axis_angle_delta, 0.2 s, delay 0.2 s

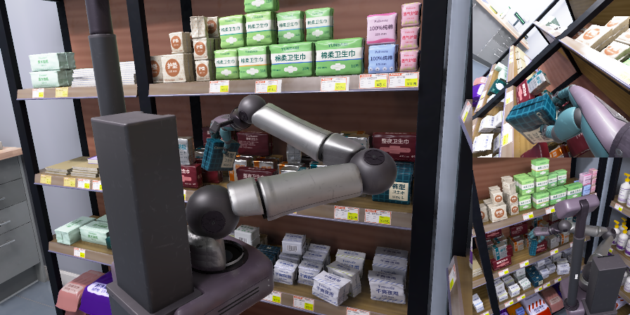R 347 312 1073, 23 45 -86, 5 88 47, 31, tips 16 21 125, 21 67 125, 4 67 125, -13 63 122, -28 63 109. Base. Camera -391 -607 1330, 64 73 -25, 74 -67 -7

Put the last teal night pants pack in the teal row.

position: 2.1 -10.0 1.1; rotation: -0.11 -0.10 -0.99 15.2; gripper: 1.6; thumb: -0.1 0.5 -0.1; index: 0.0 -0.2 0.0; middle: 0.0 -0.1 0.0; ring: 0.0 -0.2 -0.1; little: 0.0 0.0 0.0
base: 0.0 0.0 0.0
